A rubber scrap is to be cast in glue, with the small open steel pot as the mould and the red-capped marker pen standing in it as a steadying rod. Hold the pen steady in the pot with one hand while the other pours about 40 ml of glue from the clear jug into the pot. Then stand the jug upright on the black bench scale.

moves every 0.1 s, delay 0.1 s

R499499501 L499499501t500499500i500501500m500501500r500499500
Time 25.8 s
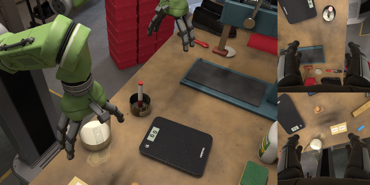C546 R473628340506600500427504432126t518426647i518574647m482574647r482426647e408593378 L527623433500600495424503565126t518574647i518426647m482426647r482574647e463590467

R500500500498499499500t500503501i500496501m500496501r500504501 L498500500t500494500i500506500m500506500r500494500
R501501499494498499500t500508503i500489504m500489504r500511504 L497502498500501499500t500488500i500512500m500512500r500488500
R504502498490498498500t500503501i500496502m500496502r500504502 L495503497501502498500t500489500i500512500m500512500r500488500
R507503496488498497500t500498499i500503499m500503499r500497499 L494504496501503497500t500491500i500511500m500511500r500489500
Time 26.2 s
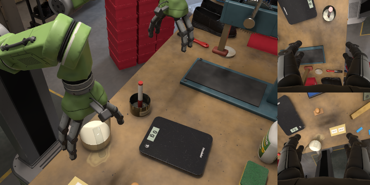C546 R474629339507600494428501431121t518431649i518568649m482568649r482432649e408594379 L527624432501600495425504566113t518565647i518435647m482435647r482565647e462590467

R509505494486498497500 L493505494501504497500t500494500i500511500m500511500r500489500
R510505492483497497500 L493507493502504496500t500495500i500511500m500511500r500489500
R510504490482497496500 L491508491502505495500t500495500i500511500m500511500r500489500
R510504489481498495500 L490509490503506495500t500493500i500511500m500511500r500489500
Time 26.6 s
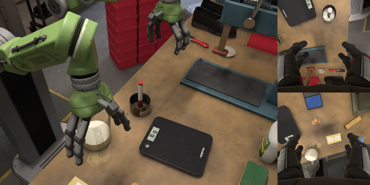C546 R478631335511596473430488429126t518428647i518572647m482572647r482428647e408602383 L525626430506600497429506570091t518556647i518449647m482449647r482551647e459594466

R508502489481498494500 L488509489503507495500t500492500i500511500m500511500r500489500
R507501489481497494500 L487510488504507494500t500491500i500505500m500505500r500495500
R505500488481498494500 L486511488504508493500t500491500i500505500m500505500r500495500
R505499487481498494500 L485511488504508493500t500491500
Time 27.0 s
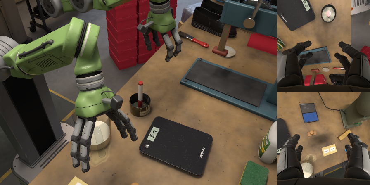C546 R482632330520584449431474432126t518427647i518573647m482573647r482427647e406611388 L520631425514599501437508577071t518546647i518459647m482459647r482541647e454600464

R503498486481498494500 L485510489504508494500t500500499i500506499m500506499r500494499
R502497487481497494500 L486509489505508494500t500488498i500523495m500523495r500477495
R501497487481497495500 L486509490505508494500t500499500i500502500m500502500r500498500
R500496486482497495500 L485509490505508494500t500498500i500494501m500494501r500506501
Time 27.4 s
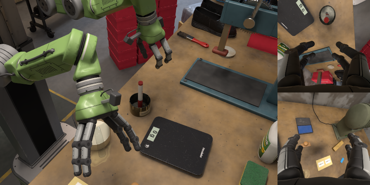C546 R484630323528564429431462438126t518427647i518573647m482573647r482427647e401620392 L515635420524597506448508585048t518537646i518472645m482472645r482527645e448607463

R499495486482497495500 L485509491505508494500
R498494486481496496500 L484508491505508494500
R498495486481495497500 L484508492504508495500i500498500m500498500r500502500
R497495487481495497500 L485507493504508495500
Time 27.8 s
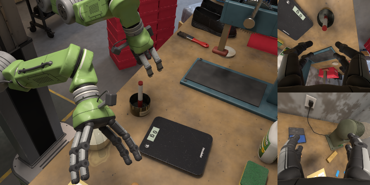C546 R485628316535542416432451446126t518427647i518573647m482573647r482427647e396628394 L509639416534594509459506591060t518538646i518462647m482462647r482538647e442611463

R497496488481495497500 L486507494504509495500
R497496489481494498500 L485507495504509495500
R497497491481492499500 L485507496504509495500
R497497491481492500500 L485507496504509495500
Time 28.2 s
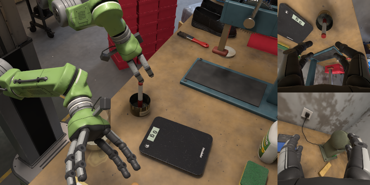C546 R484625311544517412434439456126t518427647i518573647m482573647r482427647e389635395 L503642413542590510472503596060t518538646i518462647m482462647r482538647e436616464

R497499493482491501500 L486506497503509495500
R497500494483491502500 L487506499503510495500
R497501496483490503500 L488506500502510496500
R498503498484489503500 L488506501502510496500
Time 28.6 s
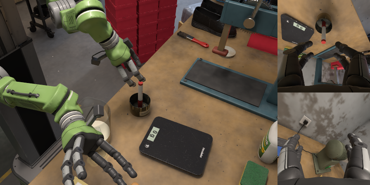C546 R483624308555496416441428464126t518427647i518573647m482573647r482427647e383641396 L498645412550586507486500599060t518538646i518462647m482462647r482538647e431620468

R497504500484489504500 L489505501501509496500
R496505502484489504500 L490505502501508496500
R496505504485489504500 L492505502500508497500
R495506505485488505500 L493504502500508497500
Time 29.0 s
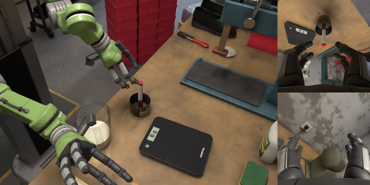C546 R483627308568482429451417474126t518427647i518573647m482573647r482427647e378645397 L494647412555583502499499600060t518538646i518462647m482462647r482538647e426624473

R494506506485488506500 L494503503500507497500
R492506508485488506500e493515501 L494503504499506498500
R491505510485488505500 L495502503499505498500
R490505511485488505500 L496502503500504498500
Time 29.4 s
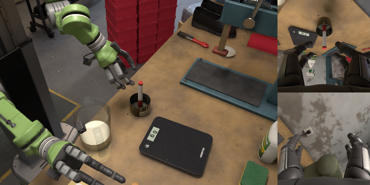C546 R480629311581475446462409485126t518427647i518573647m482573647r482427647e374652397 L491649412558581495509499600060t518538646i518462647m482462647r482538647e423627478

R489504512485489505500 L497502503500504498500
R488504514485489505500 L498502503499504499500
R487503515484489505500 L498501502499503499500
R486503516484489505500 L498501502500502499500
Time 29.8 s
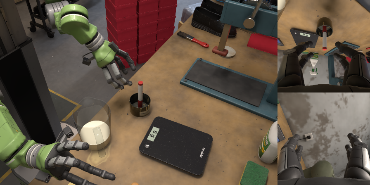C546 R476631317590472466470404500126t518427647i518573647m482573647r482427647e372655398 L491650413559580491515500599060t518538646i518462647m482462647r482538647e421629482

R486502516484490505500
R485502517484491505500 Le503519494
R485502518483491505500
R485503518483491504500
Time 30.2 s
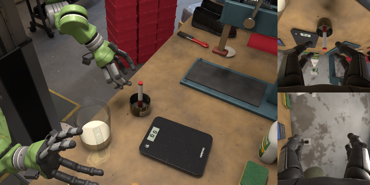C546 R470633324595474485477405519126t518427647i518573647m482573647r482427647e370656398 L490650413560579491516500599060t518538646i518462647m482462647r482538647e421630483

R484503518483491504500
R484503518483491505500 Le502515495
R485504518483492505500 Le502515495
R485504517482493504500
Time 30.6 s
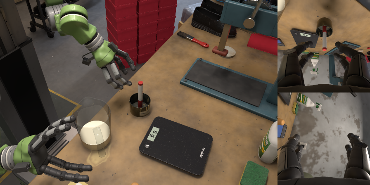C546 R463635332598479503480410539126t518427647i518573647m482573647r482427647e369656399 L490650413560579491516500599060t518538646i518462647m482462647r482538647e421632482

R485504517482493504500
R485505517482493504500
R486505517482493504500
R487506516482493505500
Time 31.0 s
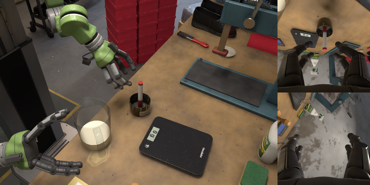C546 R457638339598488517480422560126t518427647i518573647m482573647r482427647e368656400 L490650413560579491516500599060t518538646i518462647m482462647r482538647e422633481

R487507515482494505500
R487507515482494504500
R487508514483494504500
R488509514483494504500
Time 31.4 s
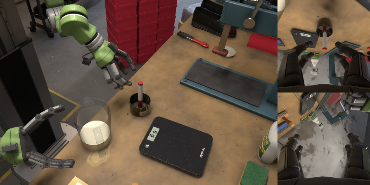C546 R451641346596501527479439577126t518427647i518573647m482573647r482427647e367656400 L490650413560580491516499599060t518538646i518462647m482462647r482538647e422633481

R489509514482494505500
R490509514482494505500
R491510513482493504500
R492510513482493504500
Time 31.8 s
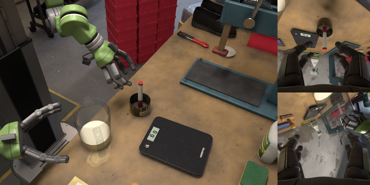C546 R447646351593515533476459588126t518427647i518573647m482573647r482427647e367656402 L490650413560579491516499599060t518538646i518462647m482462647r482538647e422633481

R493511515482494504500
R495512516483494504500
R498513517483494505500
R500515520483494505500
